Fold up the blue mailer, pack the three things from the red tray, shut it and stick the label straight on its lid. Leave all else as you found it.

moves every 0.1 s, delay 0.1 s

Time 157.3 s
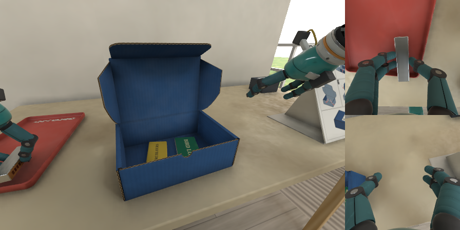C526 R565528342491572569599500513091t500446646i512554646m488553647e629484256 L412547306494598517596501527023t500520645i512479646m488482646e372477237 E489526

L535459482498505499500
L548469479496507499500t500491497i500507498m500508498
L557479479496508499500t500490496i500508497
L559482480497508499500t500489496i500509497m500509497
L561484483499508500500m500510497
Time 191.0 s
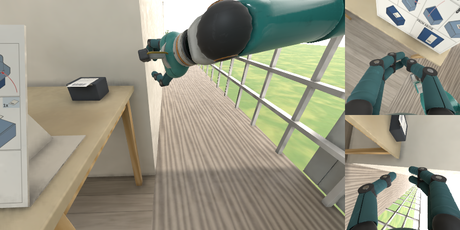C530 R485518350448534578481406528026t500478645i512521647m488521646e584486329 L394508243476588541586500551000t500506645i512497646m488496646e396441148 E454530

B509468531
B508470530
B507472529
B507473527
B506475525
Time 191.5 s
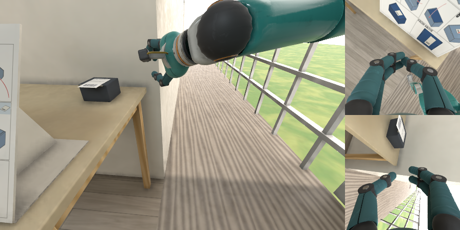C530 R485518350448534578481406529026t500478645i512521647m488521646e585486329 L394508243476588541586500551000t500506645i512497646m488496646e395441148 E454530

B506477523
B505478521
B505480519
B504483517
B504485515
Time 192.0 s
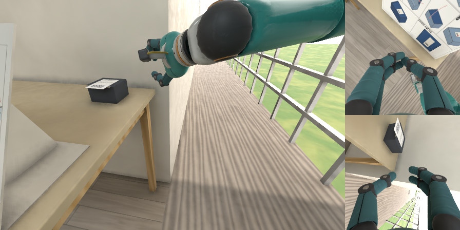C530 R485518350448534578481406529026t500478645i512521647m488521646e585486328 L394508243476588541586500551000t500506645i512497646m488496646e395441148 E454530

B503487513
B503489511
B502491509
B501494506
B501496504
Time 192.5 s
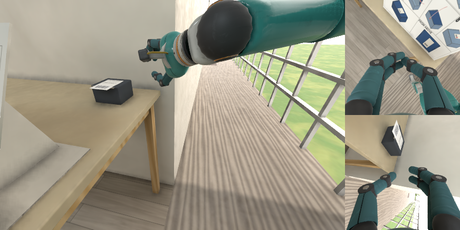C530 R485518350448534578481406529026t500478645i512521647m488521646e585486327 L394508243476588541586500551000t500506645i512497646m488496646e394441148 E454530

hold
hold
hold
hold
hold
